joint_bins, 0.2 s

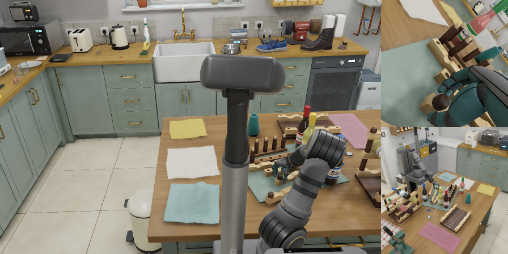R joints 63 25 40 116 33 23 -80, 476 -114 48, 1 -1 -100, 92 39 1, 33, tips 12 17 104, 20 62 105, 5 63 105. Torso joints 579. Base. Camera -539 232 908, 86 2 -51, 0 -100 -4

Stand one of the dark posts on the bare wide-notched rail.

128 117 128 126 128 138 134 106 128 128 128 128 128 128 128 128 127 128 128 128 128
